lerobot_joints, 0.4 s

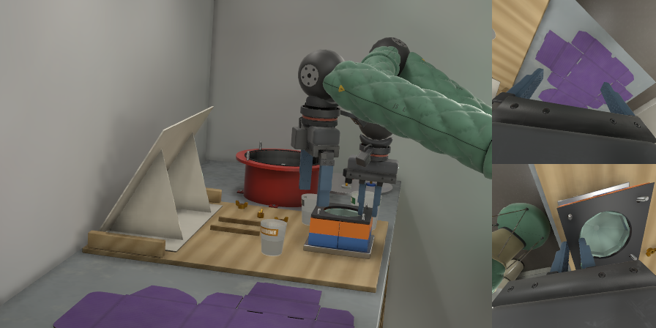R joints 131 45 -118 127 -67 76 5, 588 -148 104, 1 0 -100, 92 -40 1, 21. L joints 112 39 -91 89 106 -103 51, 824 198 234, 0 0 -100, 0 100 0, 110. Torso joints 457. Base. Camera 1236 1571 576, -20 -96 -21, -98 19 7
{"right_j1.pos": 131.3, "right_j2.pos": 44.9, "right_j3.pos": -118.4, "right_j4.pos": 126.6, "right_j5.pos": -66.6, "right_j6.pos": 75.8, "right_j7.pos": 5.3, "right_grip.pos": 19, "left_j1.pos": 111.6, "left_j2.pos": 39.0, "left_j3.pos": -91.1, "left_j4.pos": 88.7, "left_j5.pos": 106.4, "left_j6.pos": -102.6, "left_j7.pos": 51.4, "left_grip.pos": 100, "t1.pos": 456.6, "forward.pos": 0.0, "left.pos": 0.0, "turn_left.pos": 0.0}

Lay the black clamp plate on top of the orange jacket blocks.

{"right_j1.pos": 131.2, "right_j2.pos": 44.9, "right_j3.pos": -118.4, "right_j4.pos": 126.6, "right_j5.pos": -66.6, "right_j6.pos": 75.8, "right_j7.pos": 5.3, "right_grip.pos": 32, "left_j1.pos": 111.6, "left_j2.pos": 39.0, "left_j3.pos": -91.1, "left_j4.pos": 88.7, "left_j5.pos": 106.4, "left_j6.pos": -102.6, "left_j7.pos": 51.4, "left_grip.pos": 100, "t1.pos": 456.6, "forward.pos": 0.0, "left.pos": 0.0, "turn_left.pos": 0.0}
